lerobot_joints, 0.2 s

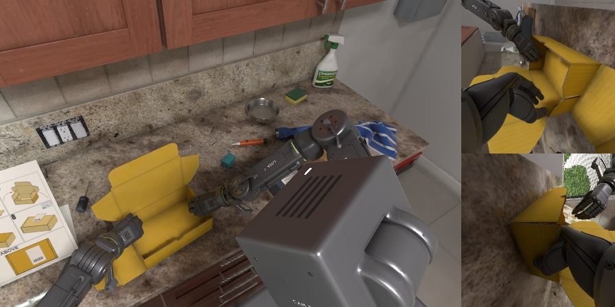R joints 92 37 -135 104 -19 -15 56, 527 -90 30, 65 1 -76, -3 100 -1, 3, tips 7 33 102, 14 49 104, 3 49 104, -11 50 102, -23 50 92. L joints 54 58 -74 115 52 -31 -36, 524 138 104, 67 2 -74, -5 100 -2, 15, tips 13 -25 104, 18 -53 105, 3 -53 105, -11 -53 102, -24 -53 91. Torso joints 837. Base. Camera 43 165 868, 55 -42 -73, -57 -82 4
{"right_j1.pos": 92.4, "right_j2.pos": 37.1, "right_j3.pos": -134.6, "right_j4.pos": 104.2, "right_j5.pos": -19.2, "right_j6.pos": -15.3, "right_j7.pos": 56.2, "right_grip.pos": 4, "right_thumb_x.pos": 7.5, "right_thumb_y.pos": 33.0, "right_thumb_z.pos": 101.5, "right_index_x.pos": 13.9, "right_index_y.pos": 48.7, "right_index_z.pos": 103.9, "right_middle_x.pos": 3.0, "right_middle_y.pos": 49.3, "right_middle_z.pos": 104.2, "right_ring_x.pos": -11.0, "right_ring_y.pos": 49.6, "right_ring_z.pos": 101.8, "right_little_x.pos": -23.2, "right_little_y.pos": 49.5, "right_little_z.pos": 91.9, "left_j1.pos": 54.2, "left_j2.pos": 57.9, "left_j3.pos": -73.9, "left_j4.pos": 115.2, "left_j5.pos": 51.6, "left_j6.pos": -31.3, "left_j7.pos": -36.3, "left_grip.pos": 18, "left_thumb_x.pos": 12.8, "left_thumb_y.pos": -25.4, "left_thumb_z.pos": 103.9, "left_index_x.pos": 17.9, "left_index_y.pos": -53.2, "left_index_z.pos": 105.1, "left_middle_x.pos": 2.6, "left_middle_y.pos": -52.5, "left_middle_z.pos": 104.7, "left_ring_x.pos": -10.7, "left_ring_y.pos": -52.8, "left_ring_z.pos": 101.9, "left_little_x.pos": -23.5, "left_little_y.pos": -53.1, "left_little_z.pos": 91.2, "t1.pos": 837.1, "forward.pos": 0.0, "left.pos": 0.0, "turn_left.pos": 0.0}

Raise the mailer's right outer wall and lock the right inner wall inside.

{"right_j1.pos": 91.2, "right_j2.pos": 36.8, "right_j3.pos": -134.0, "right_j4.pos": 102.6, "right_j5.pos": -19.6, "right_j6.pos": -14.8, "right_j7.pos": 56.4, "right_grip.pos": 0, "right_thumb_x.pos": 17.5, "right_thumb_y.pos": 64.0, "right_thumb_z.pos": 82.8, "right_index_x.pos": 16.9, "right_index_y.pos": 31.6, "right_index_z.pos": 95.9, "right_middle_x.pos": 3.4, "right_middle_y.pos": 40.5, "right_middle_z.pos": 100.5, "right_ring_x.pos": -10.4, "right_ring_y.pos": 45.5, "right_ring_z.pos": 100.4, "right_little_x.pos": -22.1, "right_little_y.pos": 48.0, "right_little_z.pos": 91.2, "left_j1.pos": 60.6, "left_j2.pos": 63.1, "left_j3.pos": -74.1, "left_j4.pos": 110.0, "left_j5.pos": 88.0, "left_j6.pos": -33.6, "left_j7.pos": -51.8, "left_grip.pos": 28, "left_thumb_x.pos": 12.8, "left_thumb_y.pos": -22.1, "left_thumb_z.pos": 103.9, "left_index_x.pos": 17.9, "left_index_y.pos": -56.7, "left_index_z.pos": 105.1, "left_middle_x.pos": 3.1, "left_middle_y.pos": -56.2, "left_middle_z.pos": 104.7, "left_ring_x.pos": -10.7, "left_ring_y.pos": -56.3, "left_ring_z.pos": 101.9, "left_little_x.pos": -23.6, "left_little_y.pos": -58.4, "left_little_z.pos": 92.1, "t1.pos": 836.4, "forward.pos": 0.0, "left.pos": 0.0, "turn_left.pos": 0.0}
